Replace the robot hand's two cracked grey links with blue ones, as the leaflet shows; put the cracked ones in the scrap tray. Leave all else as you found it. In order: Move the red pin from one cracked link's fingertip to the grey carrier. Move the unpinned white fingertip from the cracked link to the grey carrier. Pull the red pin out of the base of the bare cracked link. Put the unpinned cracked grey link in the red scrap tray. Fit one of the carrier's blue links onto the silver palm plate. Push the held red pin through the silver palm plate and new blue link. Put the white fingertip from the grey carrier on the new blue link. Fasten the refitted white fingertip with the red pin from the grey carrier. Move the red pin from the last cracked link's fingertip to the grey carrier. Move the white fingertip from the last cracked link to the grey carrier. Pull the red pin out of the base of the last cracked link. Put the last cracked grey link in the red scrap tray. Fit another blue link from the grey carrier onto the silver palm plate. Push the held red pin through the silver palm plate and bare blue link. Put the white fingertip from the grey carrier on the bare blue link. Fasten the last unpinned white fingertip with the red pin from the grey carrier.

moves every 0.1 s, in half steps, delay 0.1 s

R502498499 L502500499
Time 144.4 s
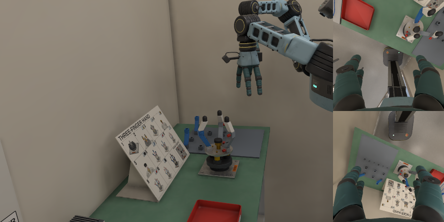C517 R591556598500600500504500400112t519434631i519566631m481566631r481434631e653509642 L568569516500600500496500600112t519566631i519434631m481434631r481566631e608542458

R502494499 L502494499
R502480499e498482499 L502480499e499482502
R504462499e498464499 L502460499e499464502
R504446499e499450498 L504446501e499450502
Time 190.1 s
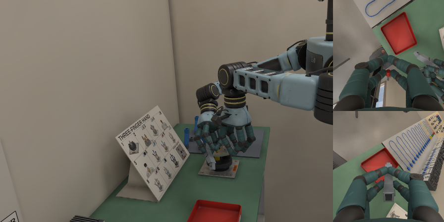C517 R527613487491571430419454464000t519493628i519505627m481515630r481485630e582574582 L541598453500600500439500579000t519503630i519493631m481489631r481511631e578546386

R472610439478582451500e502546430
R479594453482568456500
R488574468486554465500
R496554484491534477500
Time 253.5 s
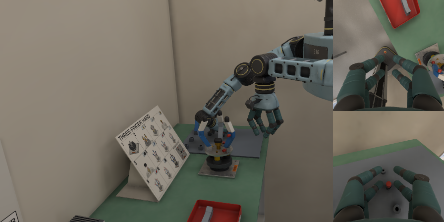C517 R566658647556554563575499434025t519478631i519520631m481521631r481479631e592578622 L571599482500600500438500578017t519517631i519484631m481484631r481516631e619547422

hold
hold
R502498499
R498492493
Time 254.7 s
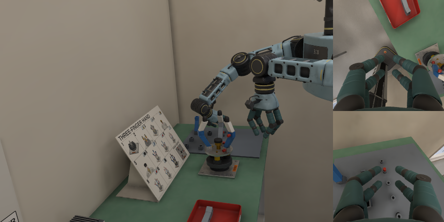C517 R558643633551564558578495438028t519477631i519522631m481523631r481477631e589563626 L571599482500600500438500578017t519517631i519484631m481484631r481516631e619547422

R486388401456486519500
R489390400455486521500
R492394397455484523500e519442530
R493398393452482527500e518450525
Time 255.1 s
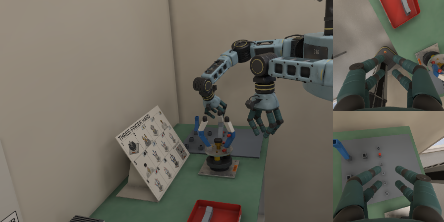C517 R554622613535584542585490448028t519477631i519522631m481523631r481477631e592549634 L571599482500600500438500578017t519517631i519484631m481484631r481516631e619547422

R492404388451480529500e517460521
R491414384451480531500e514472516
R491428384452482533500e508480508
R489452390459486529500e501490498
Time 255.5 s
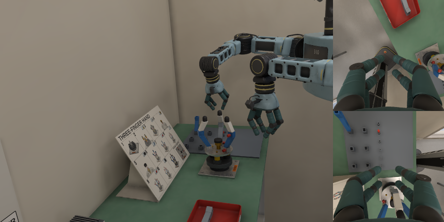C517 R552607596518596522591492460028t519477631i519522631m481523631r481477631e595541639 L571599482500600500438500578017t519517631i519484631m481484631r481516631e619547422

R491478400469492523500e491496485
R489510416482496514500
R490538435492500506500
R494560461
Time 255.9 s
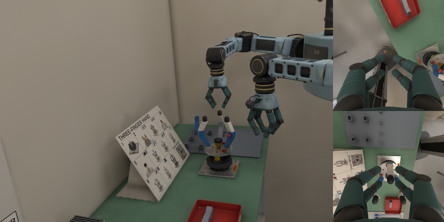C517 R549601575501600501595500468028t519477631i519522631m481523631r481477631e594540636 L571598482500600500438500578017t519517631i519484631m481484631r481516631e619547422

R496574483
R501574496
R504566501
R503542503
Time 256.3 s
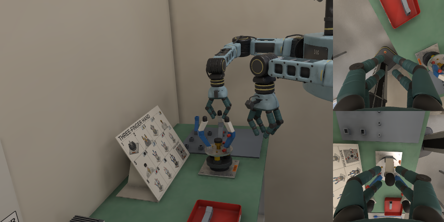C517 R548612570501600500595500468028t519477631i519522631m481523631r481477631e591545632 L571599482500600500438500578017t519517631i519484631m481484631r481516631e619547422

hold
hold
hold
hold
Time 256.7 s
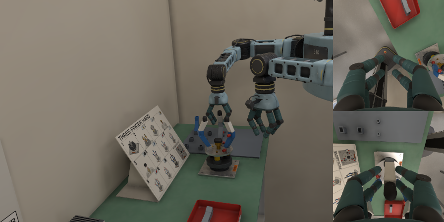C517 R548617570500600500595500468028t519477631i519522631m481523631r481477631e591548632 L571599482500600500438500578017t519517631i519484631m481484631r481516631e619547422

Rt500505500i500495500m500495500r500505500
Rm500490500r500510500
Rt500505500i500495500
Rt500505500i500495500m500495500r500504500
Rt500505500i500495500m500497500r500503500
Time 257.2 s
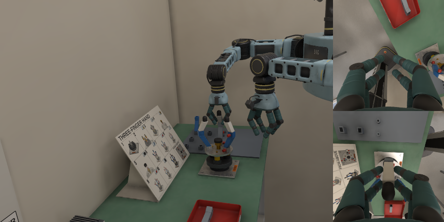C517 R548617570500600500595500468020t519482631i519518631m481516631r481484631e591548632 L571599482500600500438500578017t519517631i519484631m481484631r481516631e619547422

Rt500504498i500493497m500495498r500505498
Rt500508496i500485494m500488495r500512495
Rt500512494i500479490m500483492r500517492
Ri500481491
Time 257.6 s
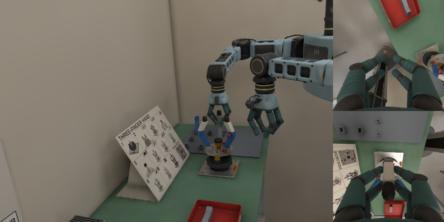C517 R548617570500600500595500468016t519484631i519516631m481510629r481490629e591548632 L571599482500600500438500578017t519517631i519484631m481484631r481516631e619547422

Ri500480491
R502496501 L504502507
R502482501 L510510525500496500500
R502468501e501480498 L516520550500488500500
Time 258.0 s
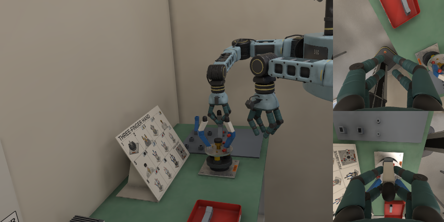C517 R548617570500600500595500468015t519485630i519516631m481506628r481494627e591548632 L571599482500600500438500578017t519517631i519484631m481484631r481516631e619547422

R503458503 L523532580499468502500
R500456506 L528540606499446504500
R489462518 L533546626500426506500
R474474535 L535548637500412508500
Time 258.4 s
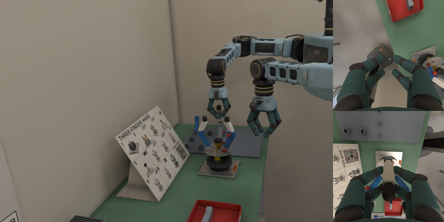C517 R548610570500600500595500468015t519485630i519516631m481506628r481494627e591544633 L575605497499600499422500563017t519517631i519484631m481484631r481516631e611548427

R459504555 L533548645501402511500e395514609
R448536573499502502500 L528546648501394511500e398514631
R445566583 L521546650503388513500
R449584584500502500500 L513544650503384513500
